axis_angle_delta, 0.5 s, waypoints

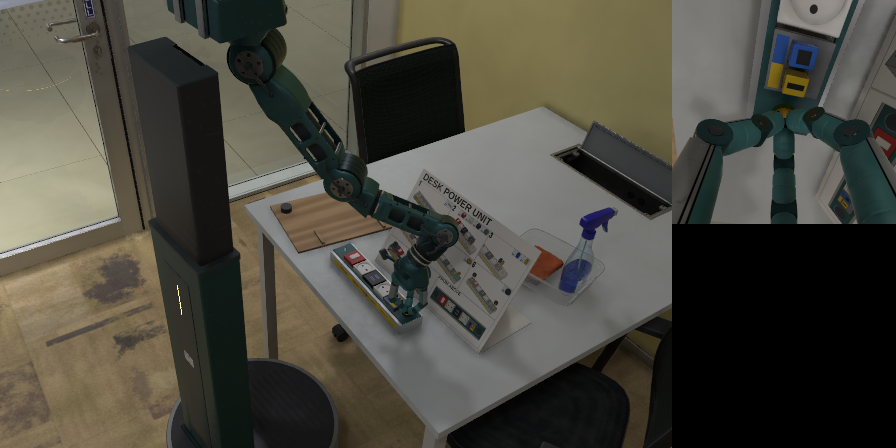R 289 -315 69, 1 0 -100, 91 -40 1, 4, tips 0 -9 152, 10 6 152, -9 5 153. Base. Camera -669 -1160 1323, 51 60 -62, 78 -63 2

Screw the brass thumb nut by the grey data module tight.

position: 0.0 0.2 -0.3; rotation: 0.00 0.01 1.00 61.3; gripper: 0.5; thumb: 0.0 -0.1 0.1; index: 0.0 0.0 0.1; middle: -0.1 0.0 0.1
base: 0.0 0.0 0.0
